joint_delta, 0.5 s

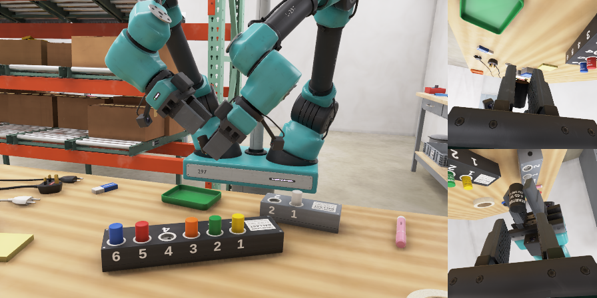R joints -15 38 86 35 56 -91, 635 -18 203, -4 76 -65, -100 3 9, 37. L joints -18 37 97 26 34 -79, 628 13 146, 15 -61 -77, 97 26 -1, 20. Camera 1307 206 322, -94 -24 -24, -25 97 3

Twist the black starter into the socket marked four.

R501518507509484480493 L500500500500500500489
